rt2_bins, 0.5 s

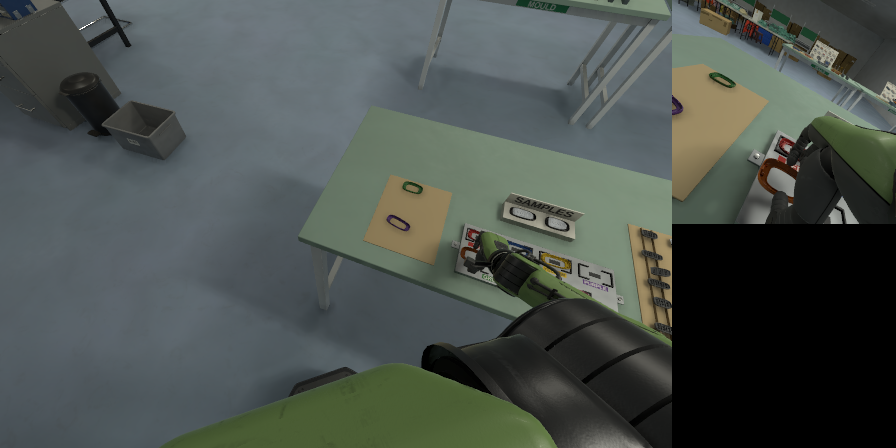R 347 -478 34, 16 2 -99, 75 -65 11, 21, tips 17 21 107, 17 72 108, 7 44 67, -10 41 60. Base. Camera 117 -21 747, 52 -16 -84, -29 -96 0

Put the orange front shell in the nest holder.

0 80 56 127 137 140 134 207 128 128 128 128 128 128 128 128 128 128 128 128 128 128 128
